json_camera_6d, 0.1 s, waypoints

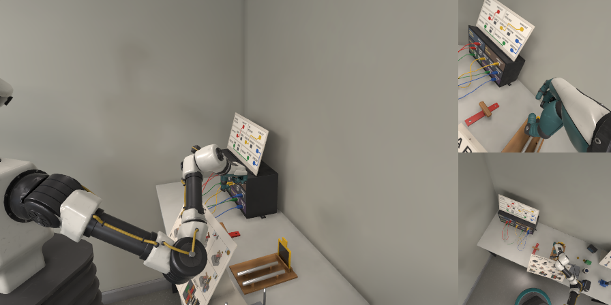R 14 125 1098, 4 82 58, 72 -42 55, 20, tips 17 22 106, 17 71 108, 6 43 74, -10 40 66, -21 39 59. Base. Camera 824, -2 -94 -33
{"arm": {"position": [0.014, 0.125, 1.098], "rotation": [-0.690, -0.397, 0.605, 0.723, -0.421, 0.548], "gripper": 0.020, "thumb": [0.017, 0.022, 0.106], "index": [0.017, 0.071, 0.108], "middle": [0.006, 0.043, 0.074], "ring": [-0.010, 0.040, 0.066], "little": [-0.021, 0.039, 0.059]}, "base": [0.000, 0.000, 0.000]}

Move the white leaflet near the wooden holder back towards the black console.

{"arm": {"position": [0.015, 0.126, 1.098], "rotation": [-0.694, -0.393, 0.603, 0.719, -0.421, 0.553], "gripper": 0.020, "thumb": [0.017, 0.022, 0.107], "index": [0.017, 0.072, 0.108], "middle": [0.006, 0.043, 0.074], "ring": [-0.010, 0.040, 0.066], "little": [-0.022, 0.040, 0.058]}, "base": [-0.013, -0.015, 0.009]}
